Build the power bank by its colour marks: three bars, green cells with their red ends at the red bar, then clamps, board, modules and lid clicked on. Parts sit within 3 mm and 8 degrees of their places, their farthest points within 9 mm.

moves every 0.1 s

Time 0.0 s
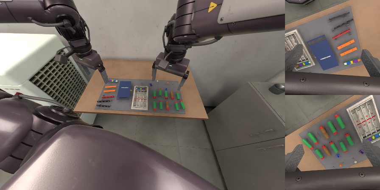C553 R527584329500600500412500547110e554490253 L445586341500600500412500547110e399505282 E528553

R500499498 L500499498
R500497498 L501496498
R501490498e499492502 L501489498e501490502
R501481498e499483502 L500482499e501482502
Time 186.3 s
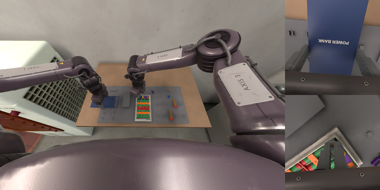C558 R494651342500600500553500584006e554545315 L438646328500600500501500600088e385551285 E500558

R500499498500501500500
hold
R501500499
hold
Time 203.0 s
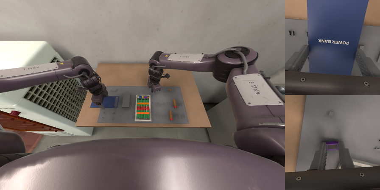C558 R521657355501600500536499407021e573556313 L438646328500600500501500600088e385551285 E500558

hold
hold
R501493498
R501485498
R500479498500498500500
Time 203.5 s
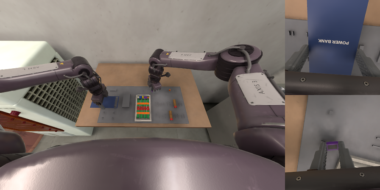C558 R520653355500600500536500407021e574554313 L438646328500600500501500600088e385551285 E500558

R499478496500494500500
R495484494500487500500
R491493491500479500500
R489499488500471500500e492491502
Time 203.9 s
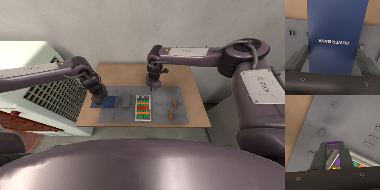C558 R517647352501600500559500419021e574550313 L438646328500600500501500600088e385551285 E500558

R487500486500466501500e490490501
R486499486500464500500 Le501499502
R487499486500465500500
R486499487500466501500
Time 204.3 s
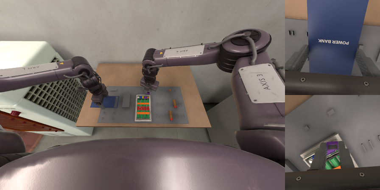C558 R511648346500600500592500461021e570545314 L438646328500600500501500600088e385550285 E500558

R488501486500468500500
R489500489500473500500
R492502491500480500500
R496506495500489501500
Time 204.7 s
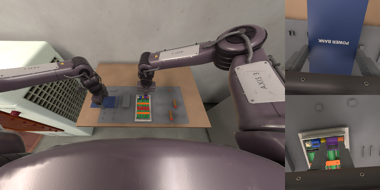C558 R506649342500600500600500497021e566543314 L438646328500600500501500600088e385550285 E500558

R500508498500496501500
R502506498500499500500
hold
hold
hold
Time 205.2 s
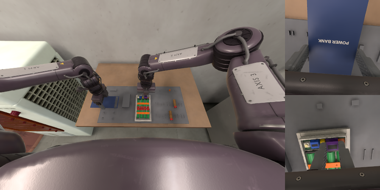C558 R506651342500600500600500499021e565544314 L438646328500600500501500600088e385550285 E500558

R500501499
R500503500
R501504500
R501503499
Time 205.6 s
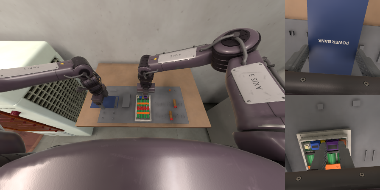C558 R506652342500600500600500499021e564545315 L438646328500600500501500600088e385550285 E500558

hold
R501501499500500500510
R501501499500500500505
hold
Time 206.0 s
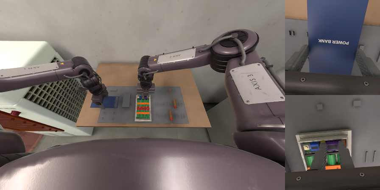C558 R506653342500600500600500499021e564545315 L438646328500600500501500600088e385550285 E500558

hold
hold
hold
hold
hold
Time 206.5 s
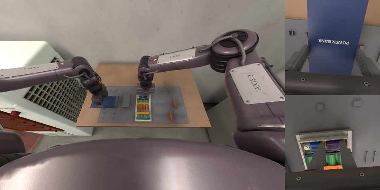C558 R506653342500600500600500499026e564545315 L438646328500600500501500600088e385550285 E500558

R501496498
R501494498500500500474
R501496499
hold
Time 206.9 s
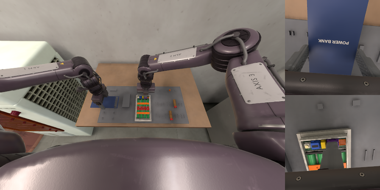C558 R506652342500600500600500499000e564545315 L438646328500600500501500600088e385550285 E500558

hold
hold
R501502499
R501504498
hold
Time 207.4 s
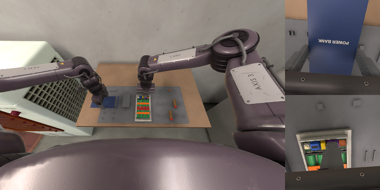C558 R506653342500600500600500499000e564545315 L438646328500600500501500600088e385550285 E500558

hold
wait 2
R501505499
R501509499
R502513499
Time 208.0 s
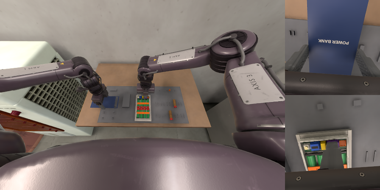C558 R506653343500600500600500499000e564546316 L438646328500600500501500600088e385551286 E500558

R502516499
R502517498500500500500
hold
hold
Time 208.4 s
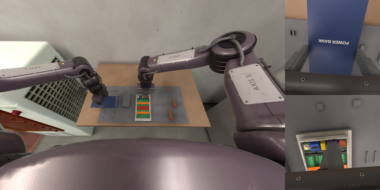C558 R506653344500600501600500499000e564546316 L438646329500600500501500600088e385551287 E500558

hold
R502506498
R502496498499500500520
R502489499
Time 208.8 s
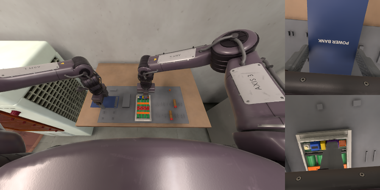C558 R506652342500600499600500499000e564545314 L438646328500600500501500600088e385550285 E500558

R504484499501499500500
R512486500501495500500
R521492505500492500500
R531497510500488500500
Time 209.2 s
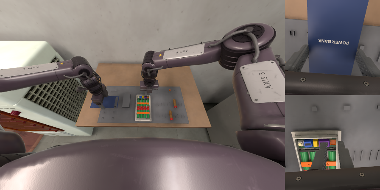C558 R512647345500600500600500508020e569542314 L438646328500600500501500600088e385550286 E500558

R539499514500485501500
R543500515500483501500
R545500516500482500500
R545499516500482500500e522502493
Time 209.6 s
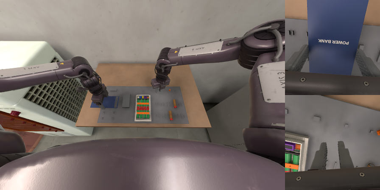C558 R531648352500600500594500534020e579539310 L438646328500600500501500600088e385550285 E500558

R546499515500482500500e526510492
R545500514500483500500e521508493
R541500514501484500500e516507494
R532503511501487500500e511508496
